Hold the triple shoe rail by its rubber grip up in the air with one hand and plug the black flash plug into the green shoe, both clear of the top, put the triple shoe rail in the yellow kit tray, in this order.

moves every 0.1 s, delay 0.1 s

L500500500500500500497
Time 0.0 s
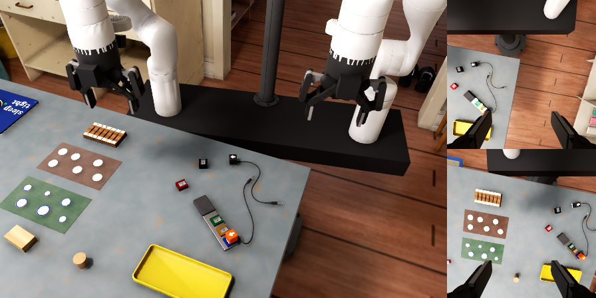C546 R442622396500600500598500480086e406545465 L552619383500600500598500481086e607534439

R504504499502506500500 L497503502501499500500
R510510496504515499493 L493506504503498499490
R515515494505522497500e513500483 L490510506504498499500
R517517493506527497500e522496486 L488511507504498499500
R519517493506528496500e527494488 L488512508505497499500
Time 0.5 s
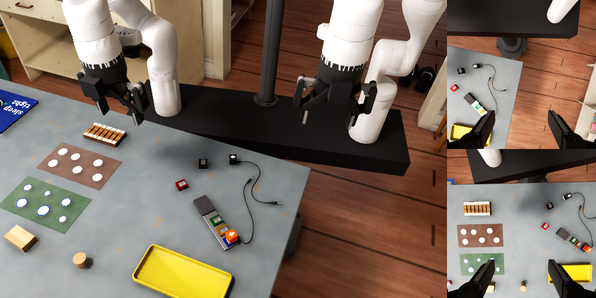C546 R448628394504600508587500450079e412545459 L548623386501600505599500484076e605535434

R520518492506529495496e527494490 L487513507505497499494
R520519492506531494500e525495492 L486513508506497500500
R522519491505532493496e525495495 L486514509506497500493
R523520490504533492500e524494499 L486514509506497499500
R523521490503534491500e522494502 L484514509506497499500
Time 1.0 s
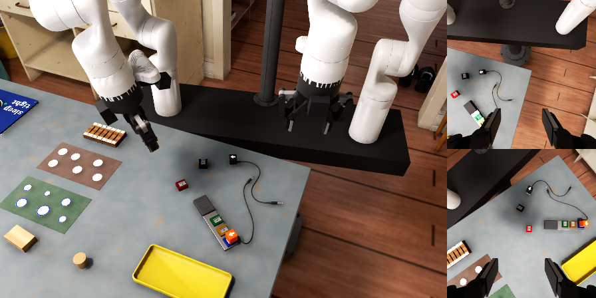C546 R460639389522597512543501410070e426543454 L540630390502599516599500490063e599539426

R523521489501535491495e513494506 L484514509506496500494
R522521489500534490500e504495509 L485514509506496500500
R522520491499533490496 L486514509506497500493
R520519491498531491500e508493513 L487514508506497500500
R519517492497529492500e517492513 L487512508505497500500
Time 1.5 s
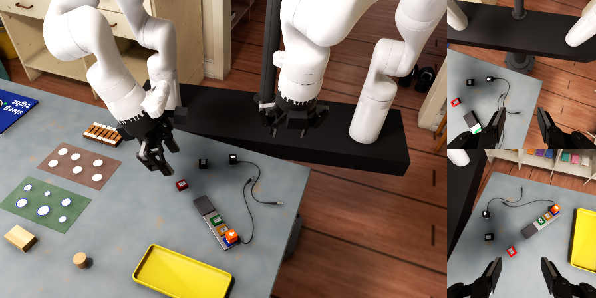C546 R472651383540591493480501402061e432540457 L532638395501596528600500497050e594544417

R518516492496528493500e522491513 L487511507505497500500
R517515492496526494495e522493511 L488510507504497500494
R514514493496522495500e519495509 L491510505504497500500
R512512495495520496500e516496507 L491508506504498501500
R512511495495519496500 L491508505503498501500
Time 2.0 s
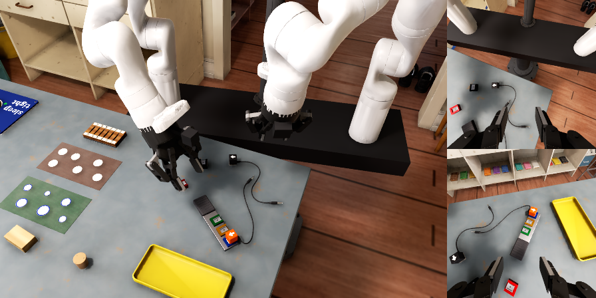C546 R481659378541585468437501422056e443537461 L526644398500593536600500502044e589548412

R512512495496519497500 L491508505503499500497
R510510496496516498500 L493506504503499500500
R509507498497511498497 L496505503502498500500
R506507499497509499500 L496504503502499500500
R507507498497509499500 L496504503502499500500
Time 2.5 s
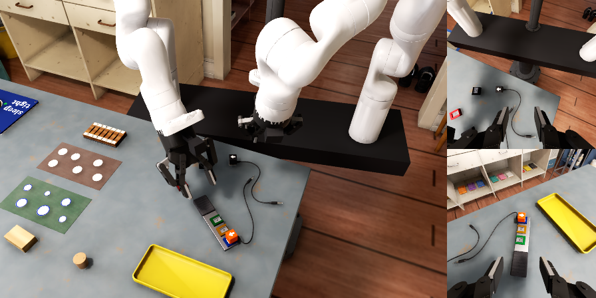C546 R486664376534581452418500442056e443538460 L522647401499591540600499504041e587551409

R505505499498509499500 L496503502
R502502500
hold
hold
hold
hold
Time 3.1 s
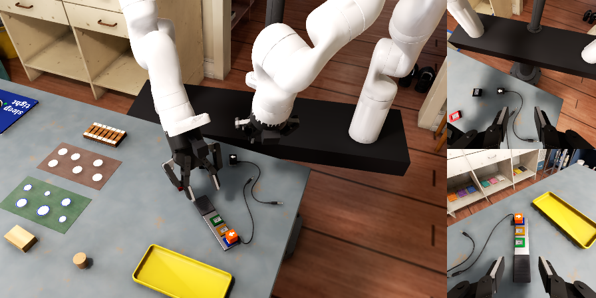C546 R487665376531580448414500449053e439539458 L521648401498591541600499505041e586551408

hold
R500507500
R500514500
R499521500
R500524499
R500522500 L500500500501500500500
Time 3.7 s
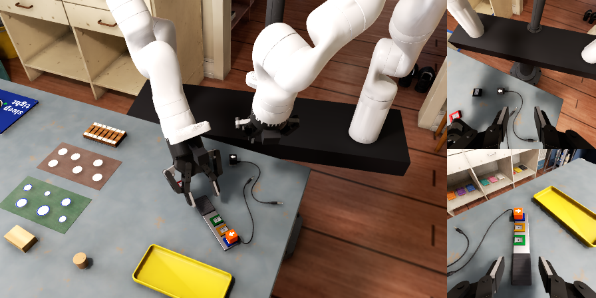C546 R487674376531580449414500449053e424548446 L521648401498591541600500505041e586551408

R501513499 L500500500
R501506500
R500503500
hold
R500500500500500500460
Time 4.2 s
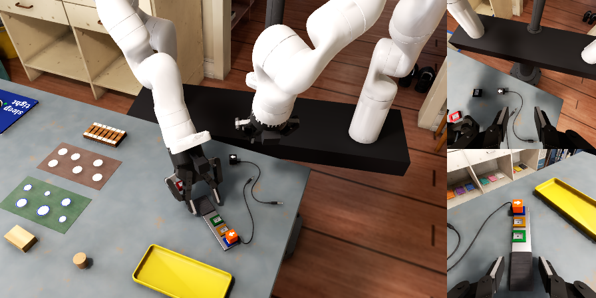C546 R487678375531580448414500449053e420552441 L521648401498591542600500505041e586552408

R500500501500500500460
R500500500500500500460
hold
R500500500500500500460
R500500501500500500464
hold
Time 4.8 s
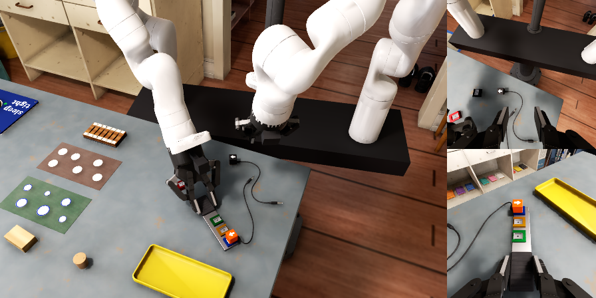C546 R487678375531580448414500449035e420553440 L521648401498591542600500505041e586552408

hold
R500499500
R500492500
R499484500
R497480502500498500500e516479527
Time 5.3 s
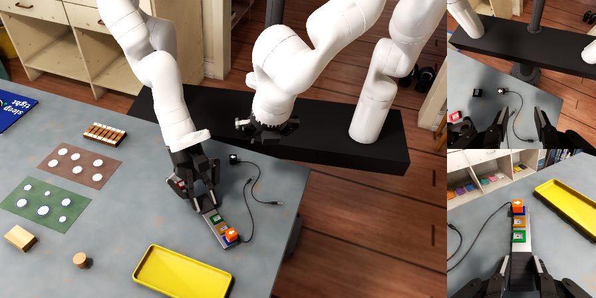C546 R487674376531580448414500449034e423549445 L521648401498591542600499505041e586552408

R495480504500496500500e519479530
R495479504500495500500
R494479505500493500500 L498502501
R489480509500489500500e513486528 L494506504502500500500
R484482513500486500500e493493523 L489510507504500500500
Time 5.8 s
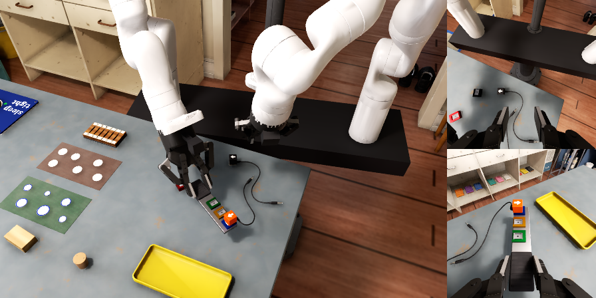C546 R484664378536580452420500440034e434539459 L521648401498591542600500505041e586552407

R482484514500486500500e488495520 L485514508506500500500
R484485513500487500500e490497516 L476522514510500501500
R487489511501488500500 L469529518513500501500
R492494506 L472526517511500501500
L480518512507500501500
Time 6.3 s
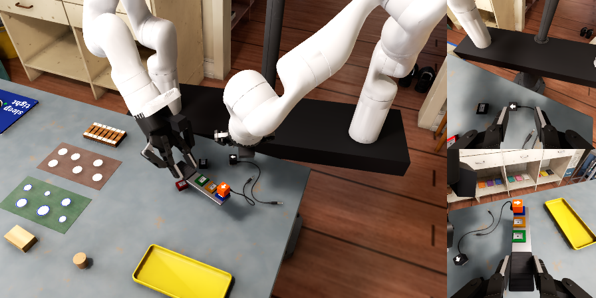C546 R476656385546580461436500423034e431536470 L508660408498582557600499505041e576563398

L490509506504500500500
hold
hold
hold
hold
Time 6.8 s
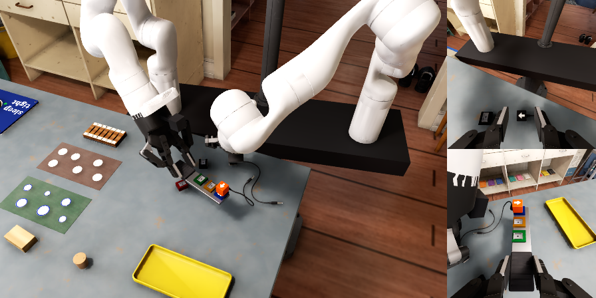C546 R476656385546580462436500423034e430536470 L504663411498579561600499505041e571570394

hold
hold
L501499499
hold
L500500499
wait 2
L500505500
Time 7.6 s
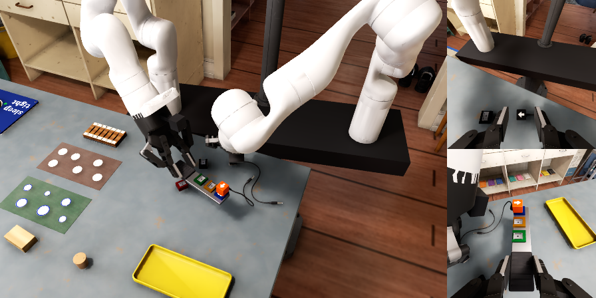C546 R476656385546580462436500423034e430536470 L505663410498579561600499505041e572570394

L500513500
L501521500
L500526500
L500523500
L500515500
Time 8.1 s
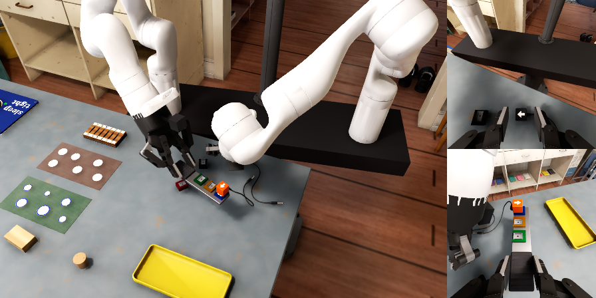C546 R476656385546580462436500423034e430536470 L505671410498579561600499505041e570574391

L500506500499499501500
hold
hold
L500500499500500500460
L500500500
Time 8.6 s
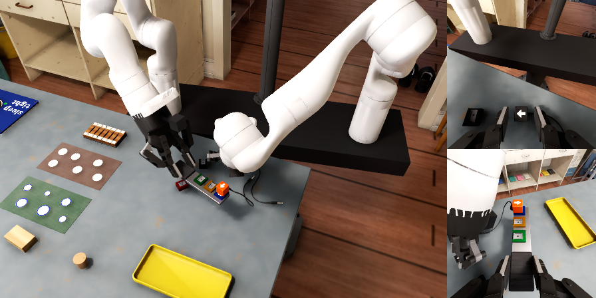C546 R476656385546580462436500423034e430536470 L505676410497579561600500505041e570575390

hold
hold
hold
hold
hold
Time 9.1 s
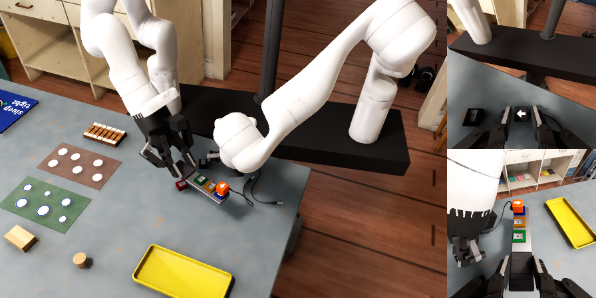C546 R476656385546580462436500423034e430536470 L505676410497579561600500505020e570575390

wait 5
L500501500
L499501500
hold
hold
L500499500
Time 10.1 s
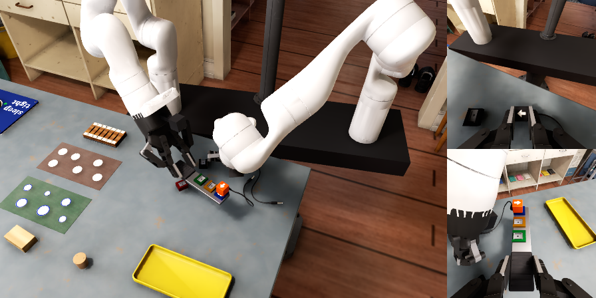C546 R476656385546580462436500423034e430536470 L505676410497579561600499505019e570575390

L500493500
L500483499500499500500
L497473494500493500500
L494468488500486500500
L489470479500475501500
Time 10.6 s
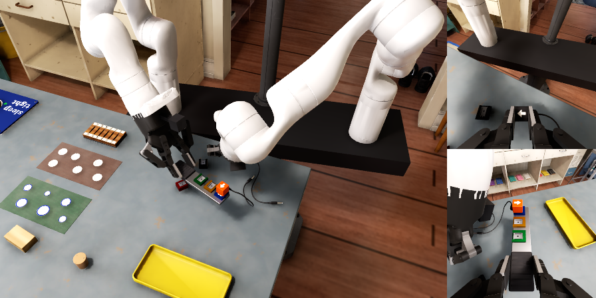C546 R476656385546580462436500423034e430536470 L504667409492579560599499513019e572572392

L485475471501466501500
L485478467501463501500e527475513
L485480467500465501500
L486485469500471501500
L488490471500480501500
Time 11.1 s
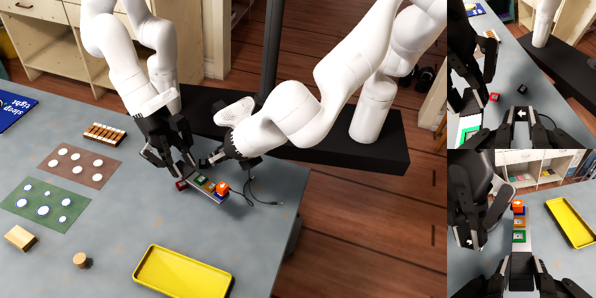C546 R476656385546580462436500423034e430536470 L495653391457579544570499571019e587558399

L491496478500490501500
L494498486
L497501494500499500500
L499501498
hold
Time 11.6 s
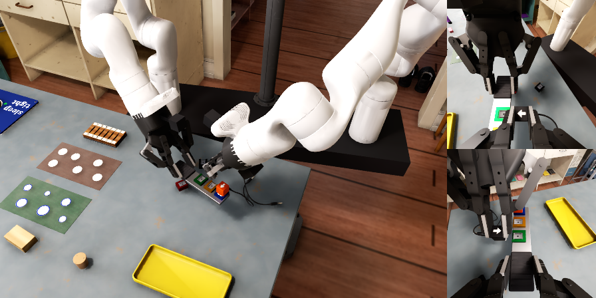C546 R476656385546580462436500423034e430536470 L492652384452578539563500577019e587559398

L500500500
hold
hold
hold
hold
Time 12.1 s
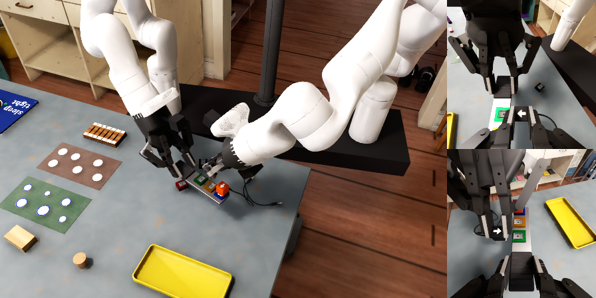C546 R476656385546580462436500423034e430536470 L492652384452578539563500577019e587559398

hold
hold
L498500498
L497500495500500501500
L497500496
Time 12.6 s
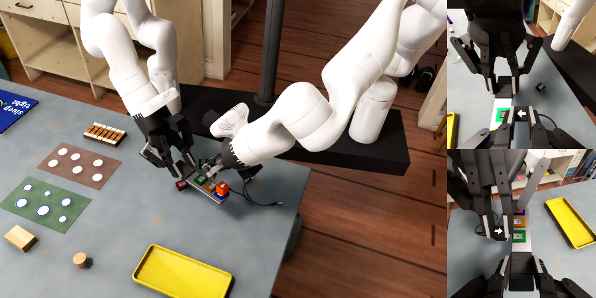C546 R476656385546580462436500423034e430536470 L492652383452578539563500577019e586559398

L497500497
L496500497
L497501496
L497500496
R500499500500499499500 L497500496
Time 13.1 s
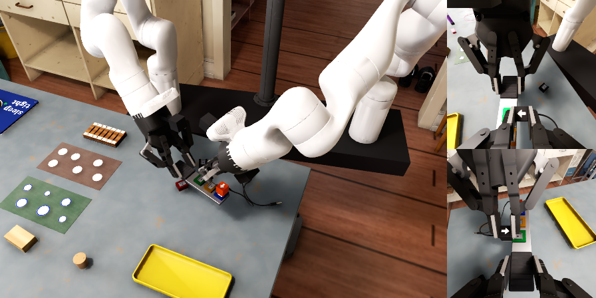C546 R476656385546580462436500423034e430536470 L490652381451578540563500577019e585561397

R500499500 L498500498
hold
hold
hold
R501499501 L498500497500501501500
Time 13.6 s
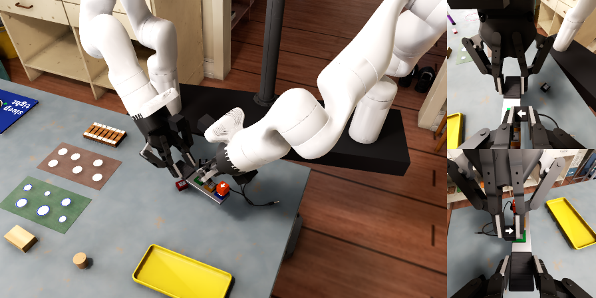C546 R476656385547580462437501423034e430536470 L489652380451578539563501577019e585561396

R502499502500498500500 L495500494
R503500504500497499500 L493501492499500501500
R506500506501496498500 L493501491498500502500
R508500507 L493500490497500502500
R510500508501495499500 L494500490
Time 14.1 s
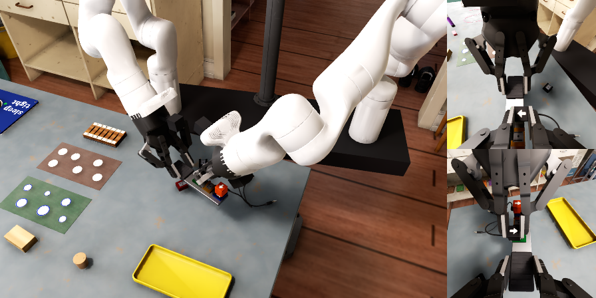C546 R475656385546580462437500423035e430536470 L487652378451577541565501576019e583564394

L495500492
hold
hold
hold
R508501506501496498500 L499500496498498501500
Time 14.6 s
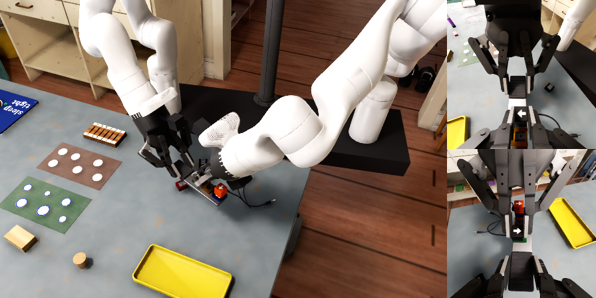C546 R475656385546580462437499423035e430536470 L487652378451577541565502576019e582565394

R506500504501498499500 L501500498499498500500
R503500501501500499500 L501499500500498499500
R501500499500501500500 L502499501501499499500
R499500499 L501500502500499499500
hold
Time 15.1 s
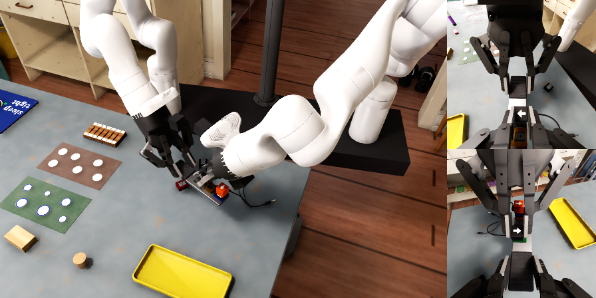C546 R476656385547580462437500423035e430536470 L488652378451578540564500577019e583564394

R498500498
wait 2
R499500499 L500500501
R499500500500500500500 L500500500500500500515
hold
L500500500
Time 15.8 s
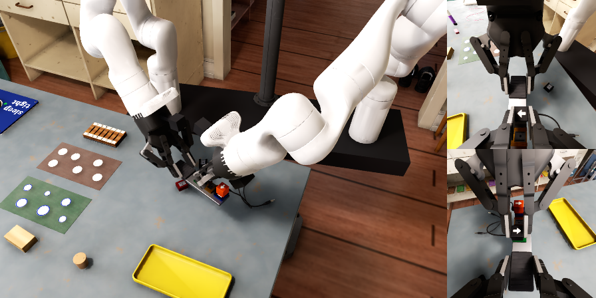C546 R476656385547580462437500422035e430536470 L488652378451578540564501577019e583564394

hold
R501499500
hold
L501499499
R500500500 L505492496
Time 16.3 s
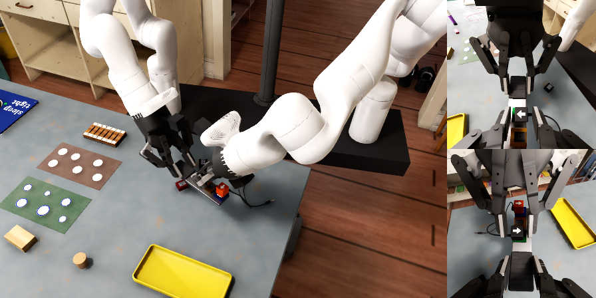C546 R476656385547580462437500423035e430536470 L488652378451578540564501577034e583564395

R500500498 L510484491
R498503490500497500500 L519475483
R496506478500494499500 L525473479
R493510465500491498500 L524477479
R491512456499489498500 L518484485
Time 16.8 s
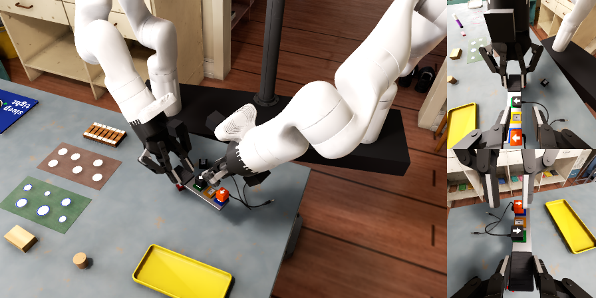C546 R475658378549580465442501419034e425541459 L497641370451578539563501578034e589561395

R490513452499488498500 L509493492
R491513452499489498500 L503498498
R491513454500490498500
R491513457500492499500 L500500500
R492511459499495499500
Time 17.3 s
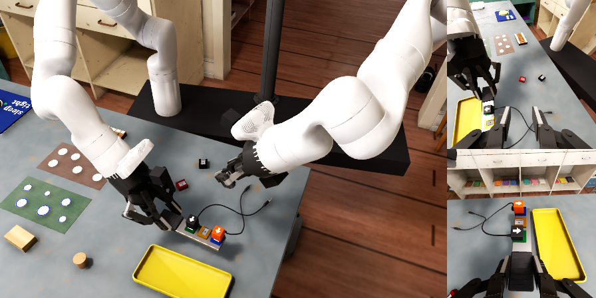C546 R470665352558578477461502408034e416560433 L501638367451578539563501577034e591561394

R493509463499497499500
R494507472
R497505481
R499502490
R499500496
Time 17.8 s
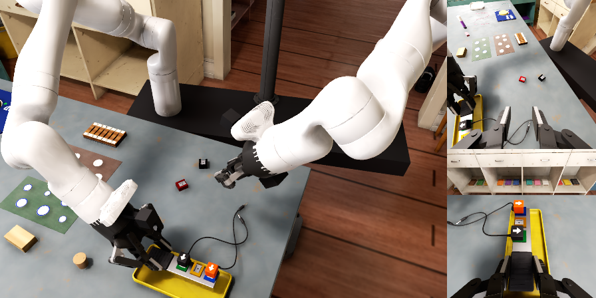C546 R467670337560577479465502406035e416570423 L501638367451578539563501577034e591561394

hold
hold
hold
hold
hold
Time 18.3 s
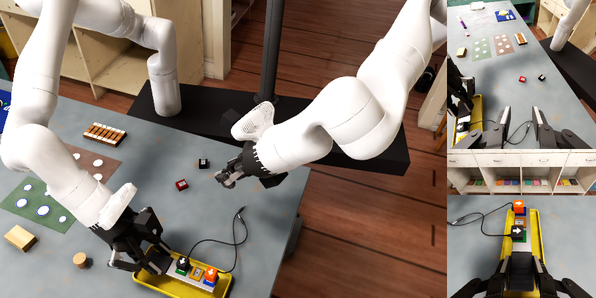C546 R467670336560577479465501407035e416571422 L501638367451578540564501577034e591561394

hold
R500508500
R500516500500500501500
R500517501
R500510500
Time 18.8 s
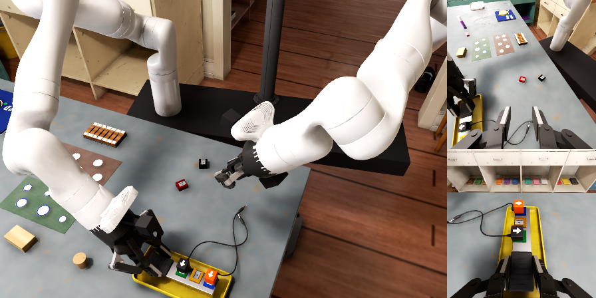C546 R467674336559578479465502406034e415573421 L501638367451578540564501577034e591561394

R499505499
hold
hold
hold
R500499500500500500513
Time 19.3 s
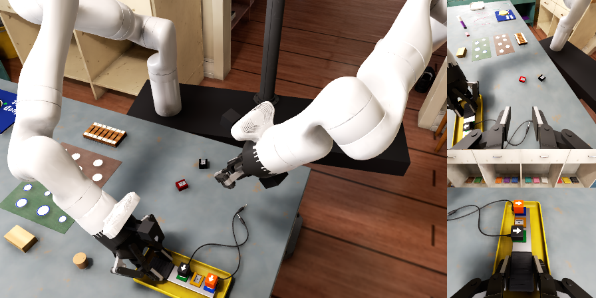C546 R467676336559578479465501407034e415573420 L501638367451578540564501577034e591561394

hold
hold
hold
hold
hold
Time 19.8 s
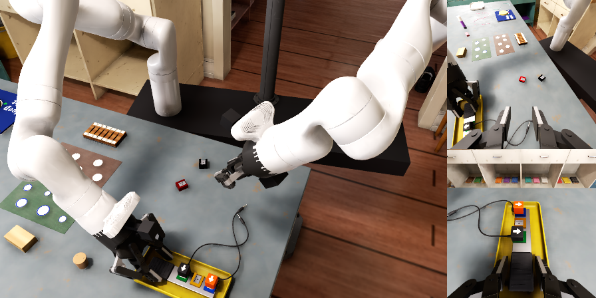C546 R467676336559578479465501407047e415573420 L501638367451578540564501577034e591561394

hold
R500495501
R500486501e506492504
R494470501
R488458504
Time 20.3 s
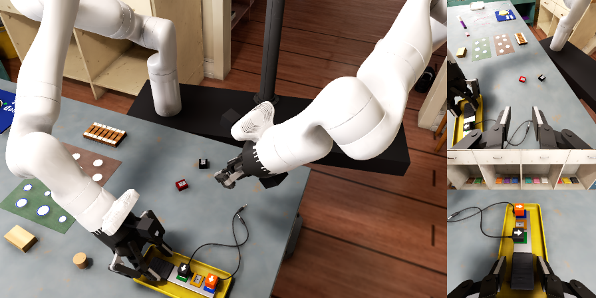C546 R467672336559578479464501407048e416570423 L501638367451578540564501577034e590561394

R484459505
R487469505
R492484504
R496493502
hold
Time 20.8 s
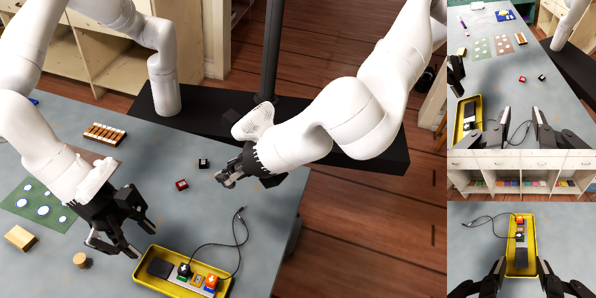C546 R460655339559578478464501407048e416564429 L501638367451578540564501577034e591561394

hold
hold
hold
hold
hold
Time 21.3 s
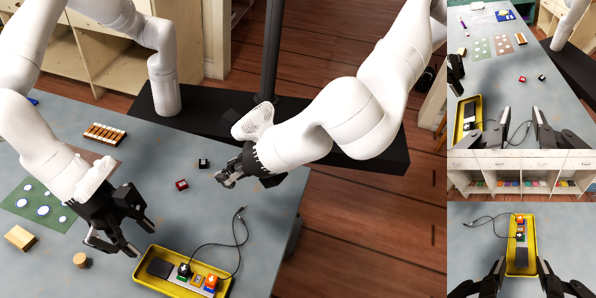C546 R460655339559578479464501407048e416564429 L501638367451578540564501577034e591561394

hold
hold
hold
hold
hold
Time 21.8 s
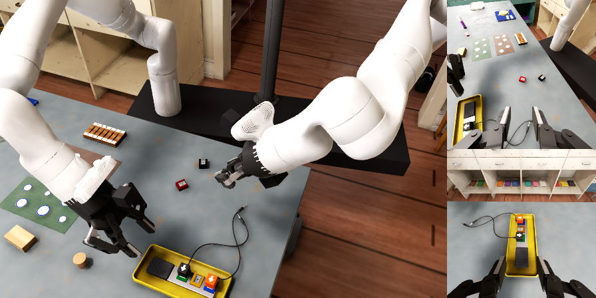C546 R460655338559578479464501407048e416564429 L501638367451578540564501577034e591561394

done
